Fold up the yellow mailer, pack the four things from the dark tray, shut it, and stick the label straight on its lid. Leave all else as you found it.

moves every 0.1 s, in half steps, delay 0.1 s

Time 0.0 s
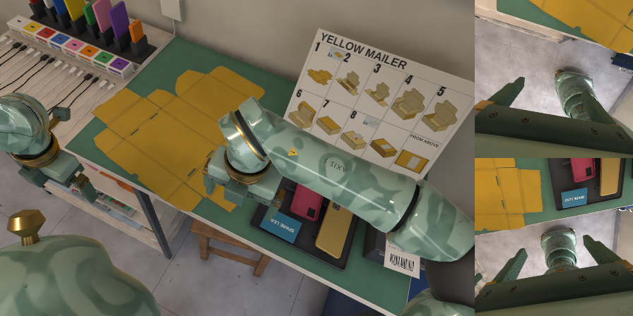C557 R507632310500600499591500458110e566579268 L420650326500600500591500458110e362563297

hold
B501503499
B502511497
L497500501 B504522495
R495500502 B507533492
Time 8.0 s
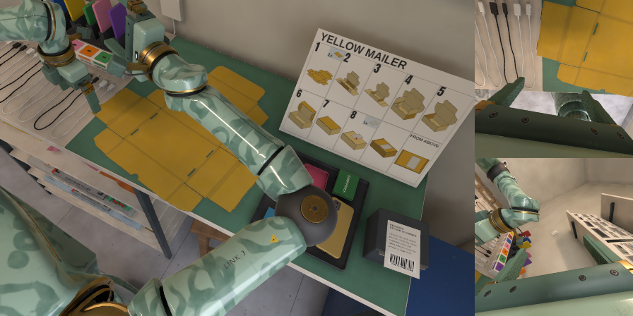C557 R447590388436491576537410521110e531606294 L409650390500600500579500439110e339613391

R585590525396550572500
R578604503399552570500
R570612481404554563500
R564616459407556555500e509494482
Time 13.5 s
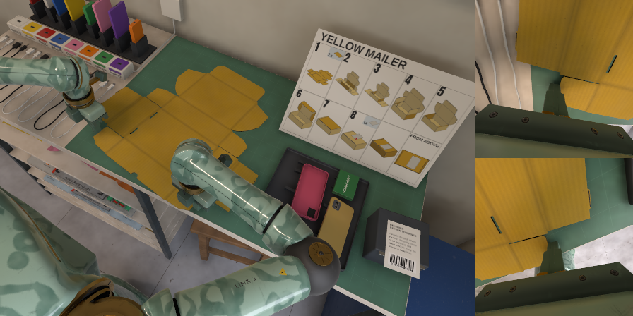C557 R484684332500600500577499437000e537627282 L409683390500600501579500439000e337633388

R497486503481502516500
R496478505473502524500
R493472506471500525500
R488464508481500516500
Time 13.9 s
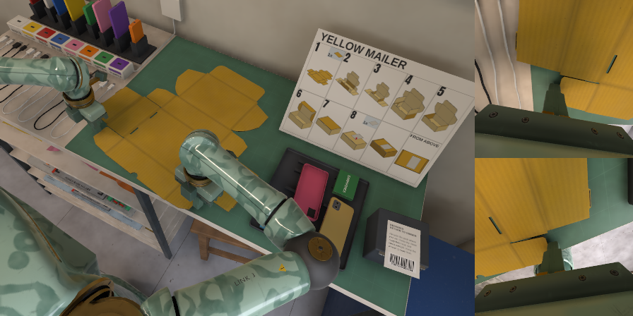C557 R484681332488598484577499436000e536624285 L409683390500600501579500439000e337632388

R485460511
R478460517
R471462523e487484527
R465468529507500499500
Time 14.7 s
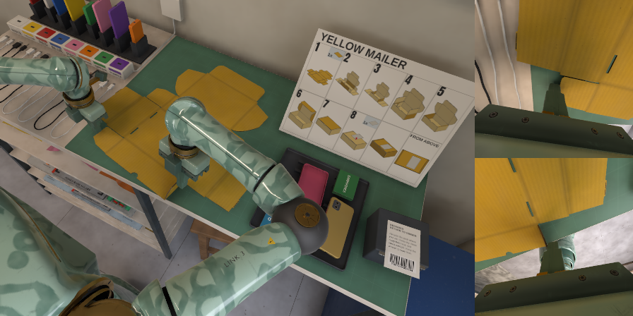C557 R472669341488599490578503438000e530619296 L409683390500600500579500439000e337632388

R460528531537498504500
R466534525529498509500
R473538519518498514500
R481536514e492550493
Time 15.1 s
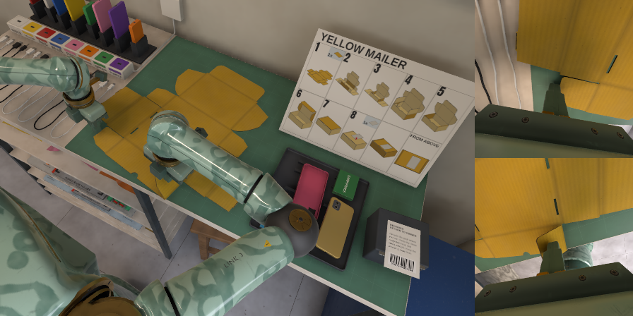C557 R464675347484598512578521441000e529629295 L409683390500600501579501439000e338632388

R488532508503500503500
R494528504 L505506498498496499500e501510498
R499524502 L506504496498492499500e503510499
R500522500 L511504494501492498500
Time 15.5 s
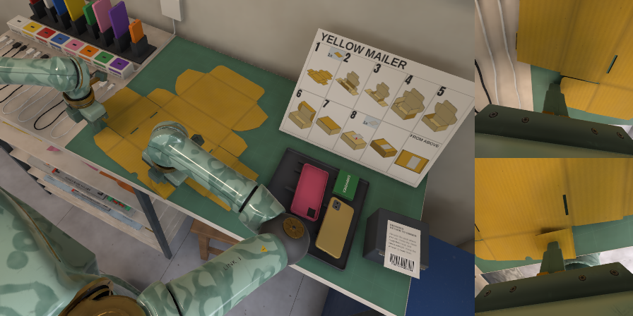C557 R461682349481597515578524442000e528635295 L410683390499600500580500441000e338633388

R502526501 L515504489
R502528501 L517502490
L515498489494500500500
L514494491485500505500
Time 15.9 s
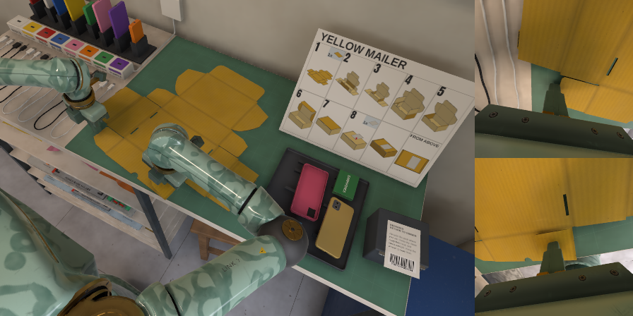C557 R461682349481597515578525442000e528635294 L410683390499600502582502443000e339633389

L514488491476500512500
L515478489467500519500
L518472488466500521500
L523466485476500512500
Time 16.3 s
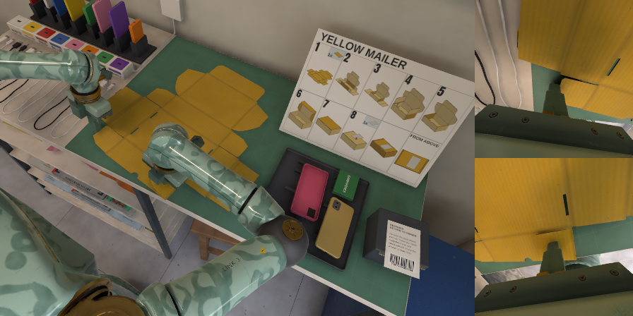C557 R461682349481597515577524442000e528635294 L410680389486598486582503442000e348628392

L526462483
L530462478
L536464475
L542472470503500493500
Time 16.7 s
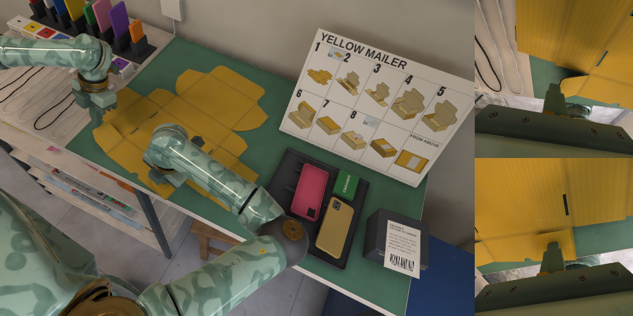C557 R461682349481597515577525441000e528635294 L414672386482596479581503442000e353621394

L548482467510500485500
L553500465511500477500e507526499
L551508464509500467500e496544494
L546520465509502462500e485556490
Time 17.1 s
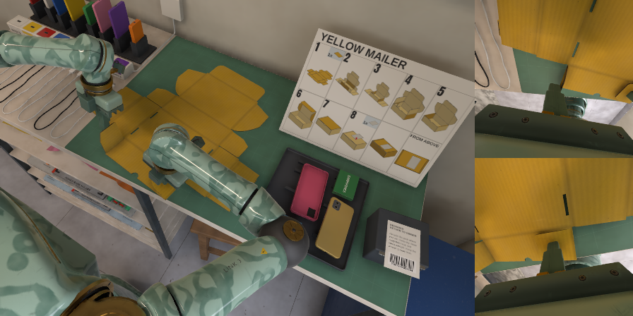C557 R461682349480597516577525442000e528635294 L423669379494599486581497441000e355625393

L542530470506502464500
L536536475498502471500
L529538481493502480500
L520536487494500489500
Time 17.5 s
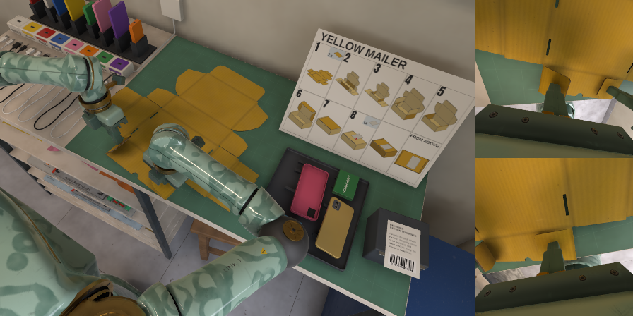C557 R461682349480597515577525442000e528635294 L432675373516598488578480440000e353637391

R500524500 L514534493
R500512500 L509528495498500499500
R500498500 L505522498
R500496500 L500514500
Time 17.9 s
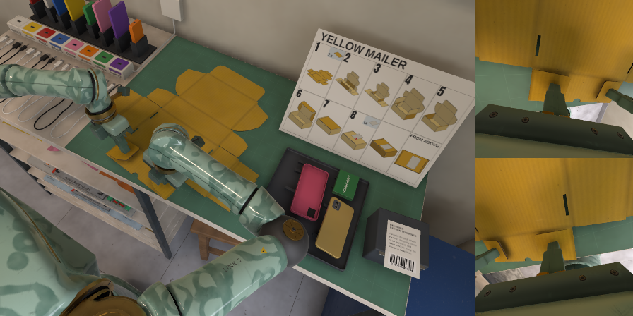C557 R461682349481597515577524442000e528635295 L434681371519597485577476441000e353641389

R500496500
L500512500
hold
hold
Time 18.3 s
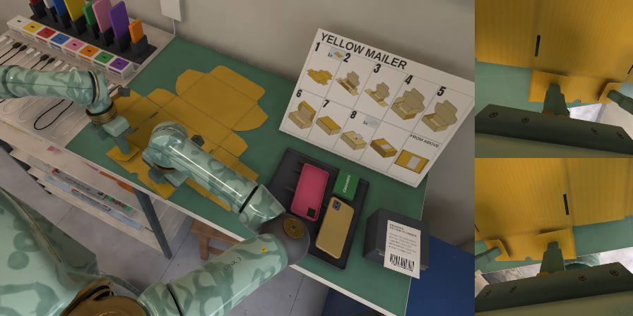C557 R461681349481597515578524442000e528634295 L434681371520597485577475441000e353641389

R502498501 L500508500
R507484499 L494490504
R514468493499500497500 L487466512501500503500
R528454479492500488500 L471446523508500512500
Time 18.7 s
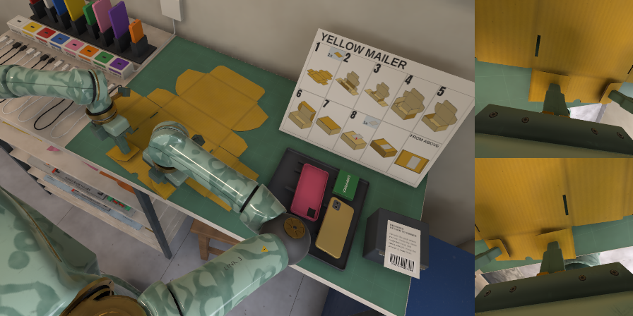C557 R463679349481597515578524442000e529631294 L433679372519597485577476441000e352638390

R542448465483500478500 L455442532517500522500
R556456458480500475500 L442456542520500525500
R558472457481500477500 L441472545518500524500e485454505
R540486471487500484500 L460486529510500517500e490476503
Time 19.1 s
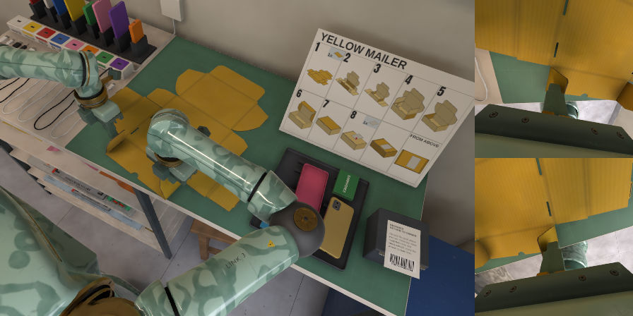C557 R472669341495600504580506440000e532617293 L424669379506600497579494439000e350626393

R514496486 L485494511
hold
hold
hold
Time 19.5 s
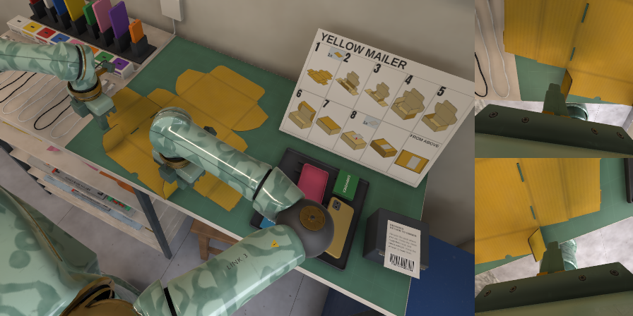C557 R475668339500600500580500440000e532615293 L420668382500600500579499439000e349624393

hold
R538504530 L517504543502500501500
R573508559e504524489 L534508587
R590510571e503526493 L544510606
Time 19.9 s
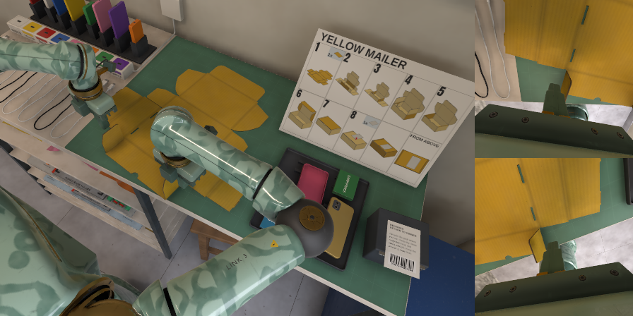C557 R480669343500600500580500440000e533617292 L423668388500600500579500439000e353625393

R590510571e497522501 L544510606
R590508571501502498500e492518510 L544508606
R588508570 L544506606
R585510566 L543508603
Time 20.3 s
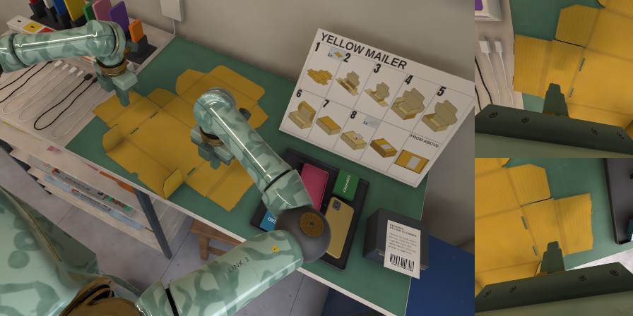C557 R499671358500600499579500439000e531621294 L432670410500600499579500439000e365627393

R581514562 L539512597
R564522549 L529522578
R549534535 L518532557
R530544516 L508542533
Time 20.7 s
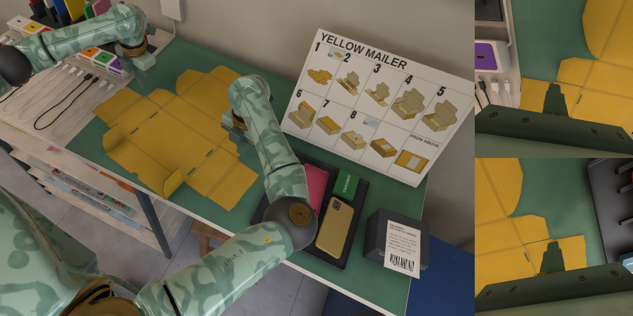C557 R515675370499600500579500439000e527624299 L440674429500600499579499439000e380628391

R515548506 L502548516
R506540500 L500542506
R500528500 L502528501502502501500
R498514499500500500500 L501514498
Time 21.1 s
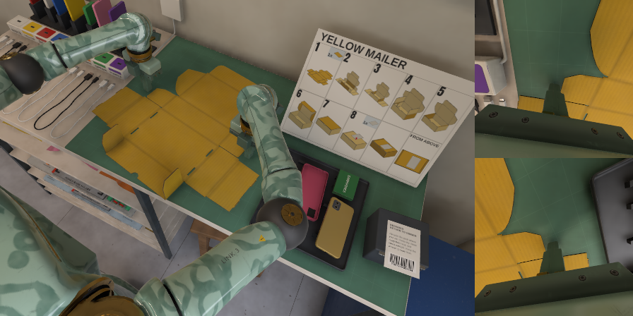C557 R518684372500600500579500439000e526629299 L440683432500600500579500439000e382632390

L501508498
hold
hold
R493506508500494500500 L504506495
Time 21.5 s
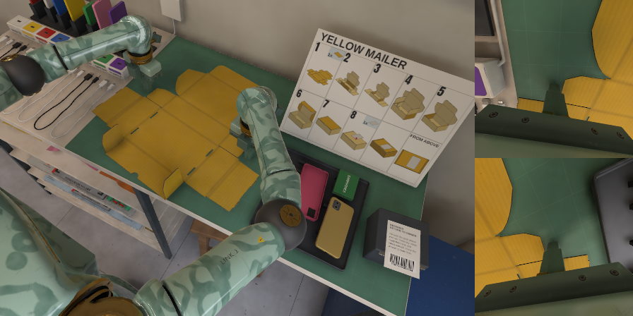C557 R518684372500600500579500439000e526629300 L440684432500600500579500439000e382632390

R486504514500490500500 L509506493
R480502518 L510504491
R481502516
R489500511
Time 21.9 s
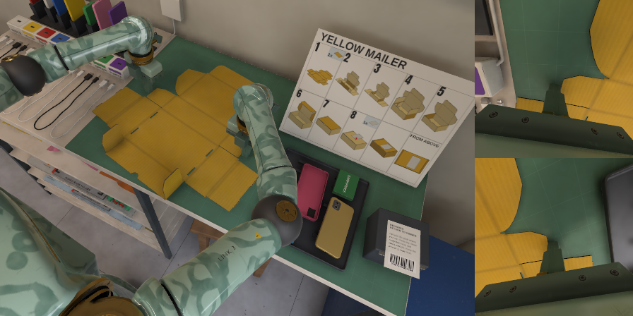C557 R515684374500600500582499443000e524629302 L441683432499600501579501439000e383632389

R493496506503500499500
R494492504512500492500
R494486504523500485500
R491478505531498482500 L504504495499500497500
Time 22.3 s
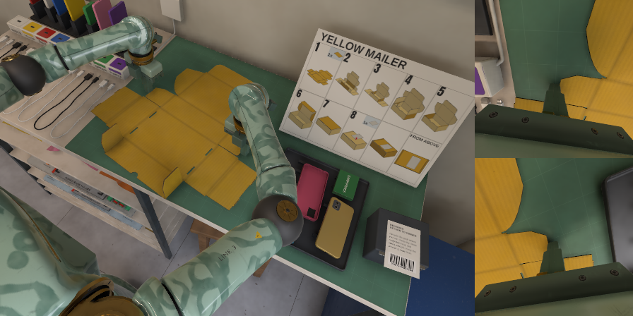C557 R515682375507599507582498442000e526629299 L441683432499600501579501439000e383632389

R489472506532498480500
R486466509520498487500
R480462512509498495500
R474460517
